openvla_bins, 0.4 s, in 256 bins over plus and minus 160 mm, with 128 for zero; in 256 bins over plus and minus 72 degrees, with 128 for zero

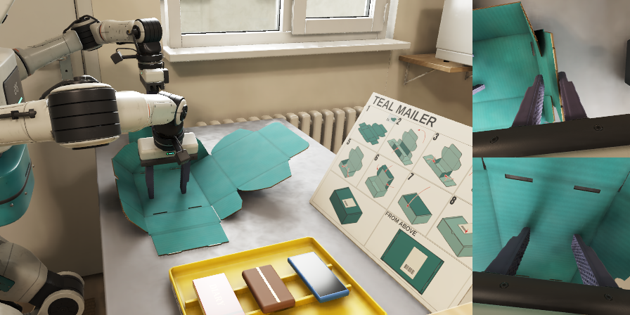R -173 81 1037, -13 71 69, -94 13 -31, 70. L -229 -88 1164, 0 92 39, -34 -37 87, 25. Base. Camera 500, 0 -92 -39

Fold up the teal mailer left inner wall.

128 119 124 128 128 128 139 127 102 119 127 125 127 102 128 128 128
